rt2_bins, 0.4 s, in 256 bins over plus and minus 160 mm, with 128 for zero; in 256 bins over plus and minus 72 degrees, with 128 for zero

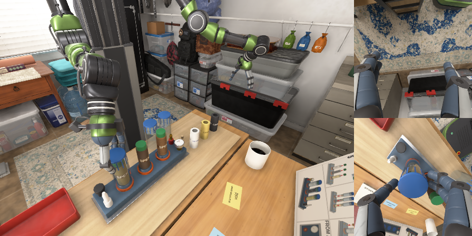R 657 -228 1020, -1 0 -100, -87 50 1, 61, tips 0 -39 145, 12 38 146, -12 38 146. L 442 593 970, 0 0 -100, -100 0 0, 126, tips 0 75 145, 12 -74 147, -12 -74 147. Base. Camera 1014 -248 1383, -68 44 -59, 55 84 -1

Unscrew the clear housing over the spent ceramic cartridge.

0 127 127 128 128 128 50 131 128 128 128 128 128 128 128 128 128 128 128 128 128 128 128 0 128 128 128 128 128 128 128 128 128 128 128 128
